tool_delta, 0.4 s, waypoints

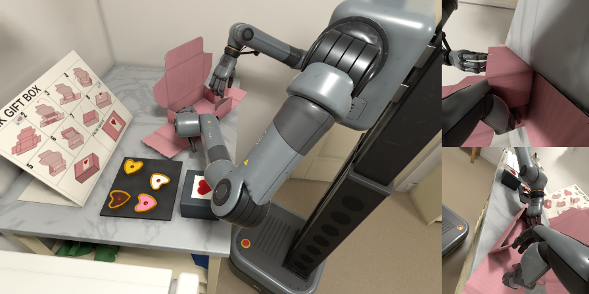R 52 558 890, 2 99 15, -56 13 -82, 53, tips 17 13 124, 27 82 125, 6 82 125, -16 81 121. L -126 620 736, -63 62 46, -59 1 -81, 0, tips 14 -37 122, 24 -51 123, 6 -51 123, -13 -50 120. Base. Camera 646, 4 71 70, 100 -6 0

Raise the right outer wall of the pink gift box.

R474439482491503517504t500497500i500502500m500502500r500503500 L510501510500499501500t506473488i499514494m500506497r500503498 B500500500
